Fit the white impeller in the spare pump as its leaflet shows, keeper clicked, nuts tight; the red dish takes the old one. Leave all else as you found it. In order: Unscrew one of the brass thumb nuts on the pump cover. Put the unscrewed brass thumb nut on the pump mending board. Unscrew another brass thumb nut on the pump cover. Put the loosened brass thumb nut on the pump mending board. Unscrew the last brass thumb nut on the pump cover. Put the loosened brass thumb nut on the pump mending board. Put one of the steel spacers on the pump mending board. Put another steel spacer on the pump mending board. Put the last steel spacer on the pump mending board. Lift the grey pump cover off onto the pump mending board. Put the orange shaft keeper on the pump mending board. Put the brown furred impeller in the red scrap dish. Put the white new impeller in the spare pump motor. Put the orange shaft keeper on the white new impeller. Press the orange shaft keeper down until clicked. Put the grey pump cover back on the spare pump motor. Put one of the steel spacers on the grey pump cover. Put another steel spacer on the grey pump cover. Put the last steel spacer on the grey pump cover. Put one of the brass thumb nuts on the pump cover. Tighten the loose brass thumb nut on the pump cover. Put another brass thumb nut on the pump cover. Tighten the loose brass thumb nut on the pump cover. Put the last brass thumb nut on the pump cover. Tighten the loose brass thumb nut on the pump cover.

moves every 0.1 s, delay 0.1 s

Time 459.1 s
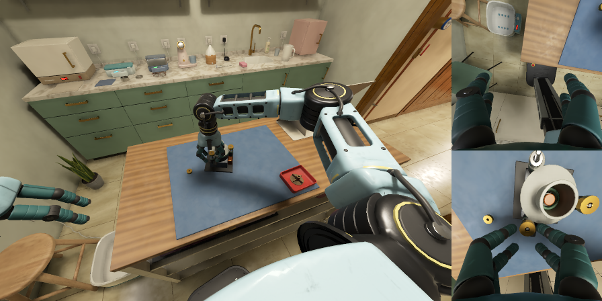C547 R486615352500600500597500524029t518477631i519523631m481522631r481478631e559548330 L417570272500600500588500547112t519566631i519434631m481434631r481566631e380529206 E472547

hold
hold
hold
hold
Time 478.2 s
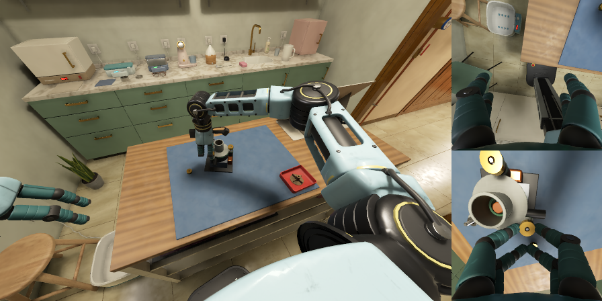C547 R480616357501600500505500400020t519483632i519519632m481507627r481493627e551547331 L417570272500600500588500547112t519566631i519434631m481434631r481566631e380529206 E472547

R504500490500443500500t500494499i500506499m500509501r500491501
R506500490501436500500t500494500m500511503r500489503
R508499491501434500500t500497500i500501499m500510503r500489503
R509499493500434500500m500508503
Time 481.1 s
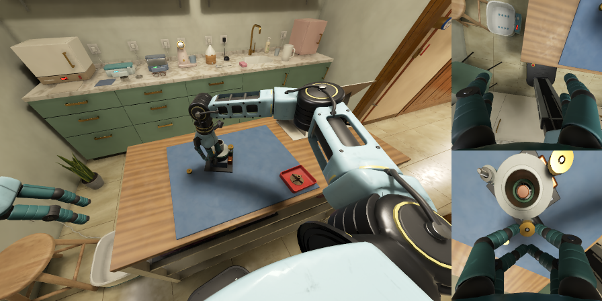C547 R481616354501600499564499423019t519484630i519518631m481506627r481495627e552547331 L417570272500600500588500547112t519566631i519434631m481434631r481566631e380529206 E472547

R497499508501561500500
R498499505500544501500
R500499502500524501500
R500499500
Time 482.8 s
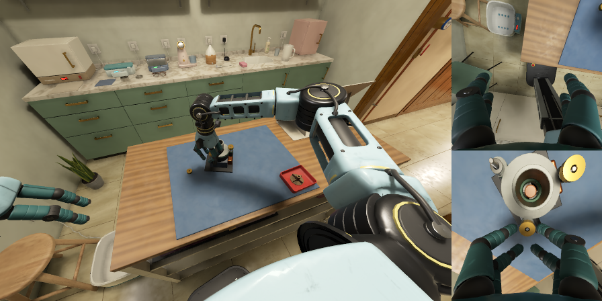C547 R483616352500600500595500470029t519478631i519522631m481517629r481483629e556548330 L417570272500600500588500547112t519566631i519434631m481434631r481566631e380529206 E472547

R511499499500438500500m500504501r500496501
R508499500500456500500e506498499
R505500500500476500500
hold
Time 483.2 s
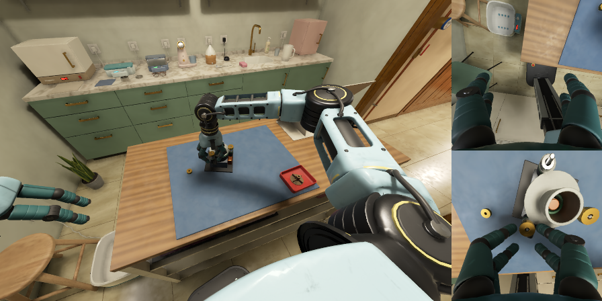C547 R486616352500600500595500533029t519477631i519522631m481522631r481478631e559548330 L417570272500600500588500547112t519566631i519434631m481434631r481566631e380529206 E472547

hold
hold
hold
R500499499500501500500t500505500i500495500m500496500r500504500
hold
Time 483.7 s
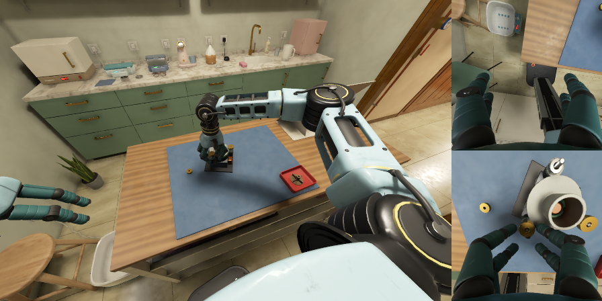C547 R486616352500600500593500536027t519478631i519522631m481522631r481478631e559548330 L417570272500600500588500547112t519566631i519434631m481434631r481566631e380529206 E472547

R500499499500502500500r500504500
R500500499500502500500t500505500i500501500m500496500r500504500
R500500499500502500500t500499500m500496501r500504500
R500500498500506500500t500499500
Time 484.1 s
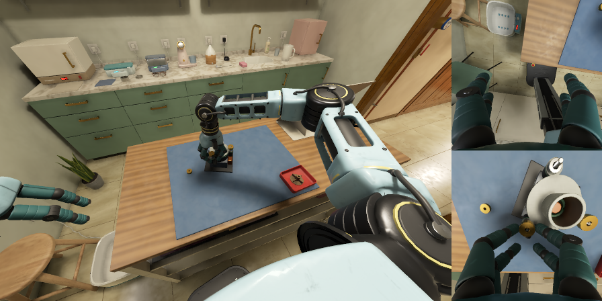C547 R486616352500600500594500534023t519482631i519521631m481517631r481483631e559548330 L417570272500600500588500547112t519566631i519434631m481434631r481566631e380529206 E472547

R498500498500523500500t500504498i500490497m500495498r500505498
R495500498500542500500t500511496i500482494m500488495r500512495
R492499499500556500500t500515495i500478492m500484492r500517492
R490499500500562500500r500514494
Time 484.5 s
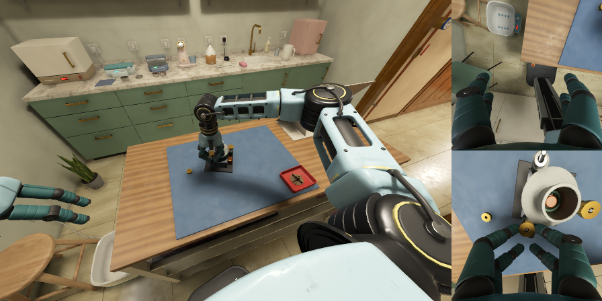C547 R485616352500600500600500497018t518483630i519518631m481507628r481493627e557548330 L417570272500600500588500547112t519566631i519434631m481434631r481566631e380529206 E472547

R490499502500565500500m500492496
R491499504500565500500i500480492
R492499506500565500500e489497500
R494499507501565500500e490496500
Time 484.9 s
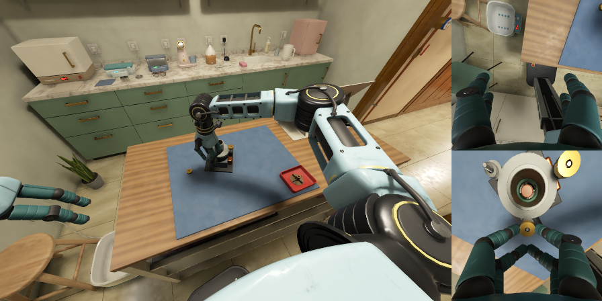C547 R481616353500600500571499430018t518484630i519518631m481506627r481494627e553548331 L417570272500600500588500547112t519566631i519434631m481434631r481566631e380529206 E472547

R496499508501566500500e491496500
R497499508500562500500
R499499506500545500500
hold
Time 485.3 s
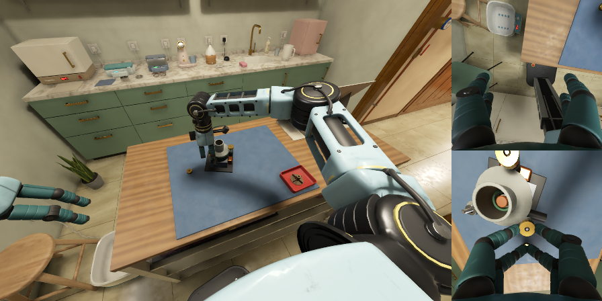C547 R480616356501600500510500401018t518484631i519518631m481506627r481494627e551547331 L417570272500600500588500547112t519566631i519434631m481434631r481566631e380529206 E472547

hold
hold
hold
hold
Rt500506498i500490497m500496499r500504499
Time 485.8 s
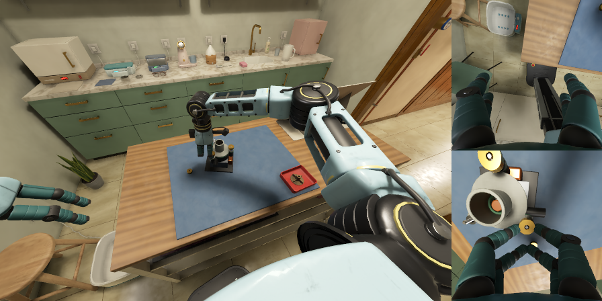C547 R480616357500600500502500400017t518484631i519517631m481506627r481494627e551547331 L417570272500600500588500547112t519566631i519434631m481434631r481566631e380529206 E472547

R503499498500496500500t500501500i500499500m500499500r500499500
R503499496500483500500t500498500i500502500m500502500r500498500
R504499494500468500500t500496500i500504500m500504500r500496500
R505500493500457500500t501495499i500505499m500509501r500491501
R505500492500452500500t501494500i500505500m500511503r500489503
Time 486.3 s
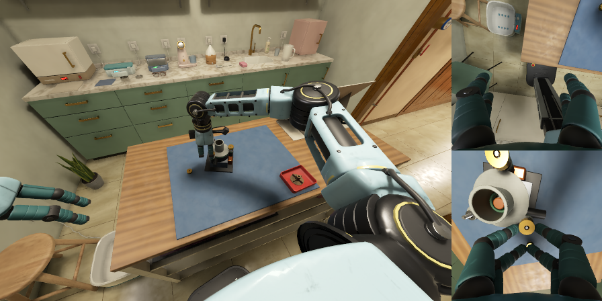C547 R480616356500600500523500403024t518481631i519520631m481509627r481492627e552547331 L417570272500600500588500547112t519566631i519434631m481434631r481566631e380529206 E472547

R505500492500451500500t501497500i500502500m500510503r500489503
R505500493500454500500m500508502r500492502
R504499495500467500500i500499500m500505501r500495501
Rr500497501
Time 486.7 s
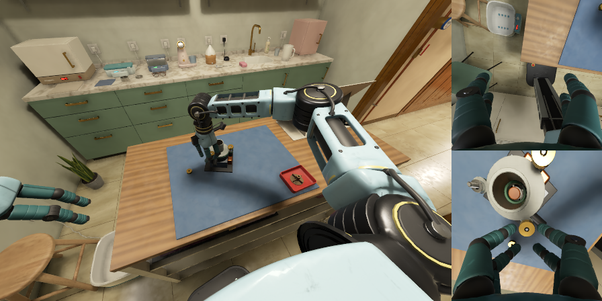C547 R482616353500600500571500429031t519477631i519523631m481520630r481480630e554548331 L417570272500600500588500547112t519566631i519434631m481434631r481566631e380529206 E472547

Rm500502501r500498501
hold
hold
Rt500504500i500495500m500495500r500505500
R501500500500501500500
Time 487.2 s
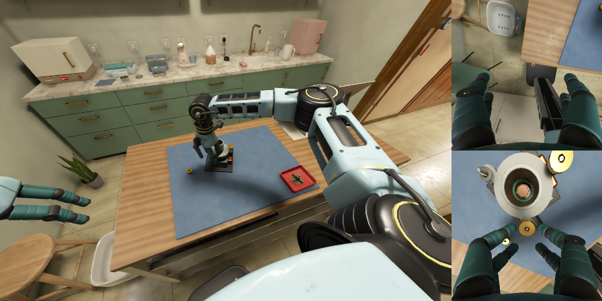C547 R482616353500600500577500436029t519478631i519522631m481522631r481478631e554548331 L417570272500600500588500547112t519566631i519434631m481434631r481566631e380529206 E472547

R500500500500502500500t500504500i500495500m500495500r500505500
Rt500504500i500501500m500495500r500505500
R500499499501502500500t500504500i500501500
R500499500501505500500t500499500i500499500m500499500r500501500
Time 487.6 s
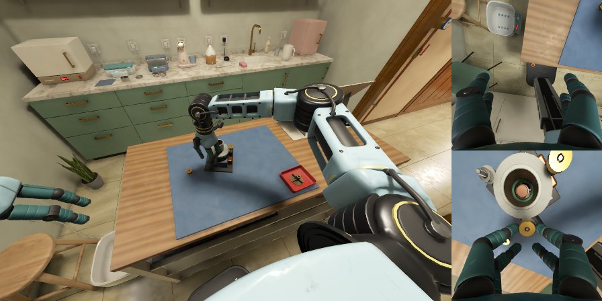C547 R482616353501600500576500435023t519482631i519521631m481516631r481485631e554548331 L417570272500600500588500547112t519566631i519434631m481434631r481566631e380529206 E472547

R499499501500517500500t500503498i500490497m500493497r500506497
R498500503500531500500t500507497i500483495m500488495r500512495e494497500
R497500504500541501500t500507498i500486496m500490496r500510496
R497499506500546500500t500508498i500486495m500492497r500508497
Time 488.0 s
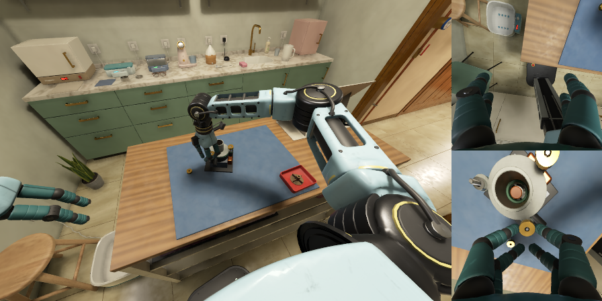C547 R481616354501600500555500416019t519482630i519518631m481507628r481493628e552547331 L417570272500600500588500547112t519566631i519434631m481434631r481566631e380529206 E472547

R498499507500547500500t500509497i500485494m500494497r500506497
R499499507500545500500t500510497i500484494m500493497r500507497
R499499504500532500500t500510496i500483493m500492496r500508496
Ri500482492m500492496r500508496
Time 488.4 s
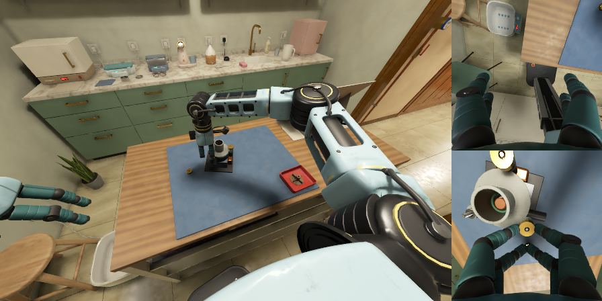C547 R480616356501600500508500400019t518483630i519518631m481506627r481494627e551547331 L417571272500600500588500547112t519566631i519434631m481434631r481566631e380529206 E472547

Rt501511496i500481492
Rm500492496
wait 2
Rt500505498i500491497m500496498r500504498
R502500499501499500500t499500500i500499500m500501500r500501500
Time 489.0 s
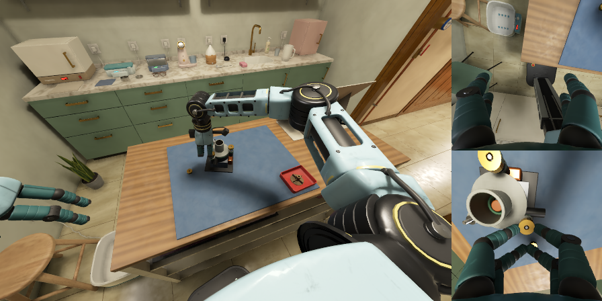C547 R480616356501600500502500400018t518483630i519517631m481506627r481494627e551547331 L417571272500600500588500547112t519566631i519434631m481434631r481566631e380529206 E472547

Rt500498500i500502500m500502500r500498500
R502499499t500496500i500504500m500504500r500496500
R502495500500500500500t501494500i500506499m500510501r500489501
R501490500500501500500t501493501i500506500m500512503r500488503
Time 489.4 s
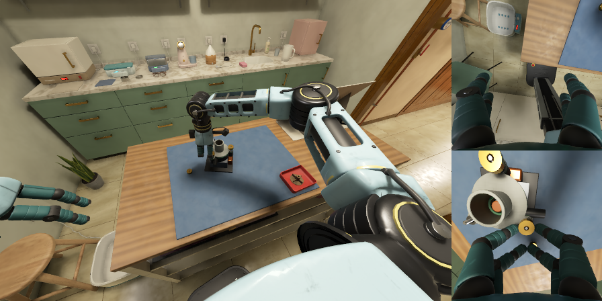C547 R480616357501600500503500400026t518479630i519521631m481510628r481490628e551547331 L417571272500600500588500547112t519566631i519434631m481434631r481566631e380529206 E472547

R498485499t501497501i500503500m500512503r500488503
R493483497500501500500m500508502r500492502
R482489494500502500500i500499500m500505501r500495501
R471498492500503500500t500501500r500497501
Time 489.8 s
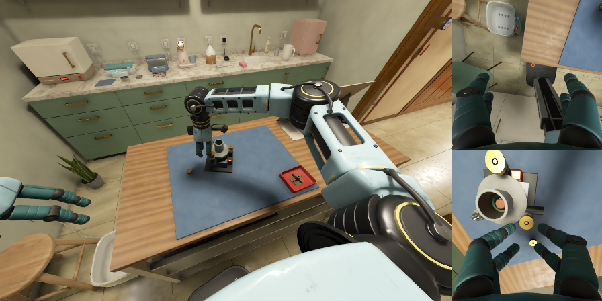C547 R478611356501600500502500400032t519476631i519524631m481521631r481479630e549546331 L417570272500600500588500547112t519566631i519434631m481434631r481566631e380529206 E472547

R458511490500504500500
R451521489500504500500
R452530488500504501500m500501500r500499500
R458534489500503501500
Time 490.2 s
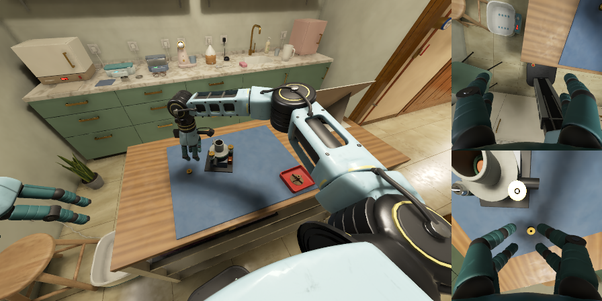C547 R463617353501600499497499400031t519476631i519523631m481523631r481477631e534549329 L417571272500600500588500547112t519566631i519434631m481434631r481566631e380529206 E472547

R471535491
R482532494501501501500
R491525497
R496517498
